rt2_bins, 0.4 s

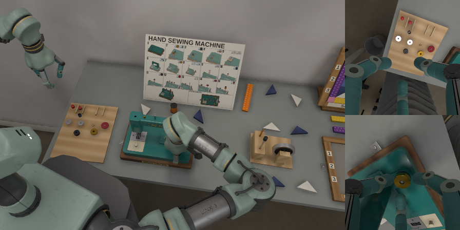R 450 -160 94, 16 5 -99, -73 68 -9, 34, tips 0 -24 145, 23 13 146, -23 10 145. L 411 337 285, 0 0 -100, 93 -37 0, 41, tips 0 29 147, 24 -14 146, -25 -14 146. Base. Camera 2 -353 1047, 51 25 -83, 45 -89 1

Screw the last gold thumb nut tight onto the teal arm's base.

0 123 107 159 132 134 91 177 128 127 129 129 129 129 128 129 128 128 128 128 128 128 128 180 128 128 128 128 128 128 128 128 128 128 128 128
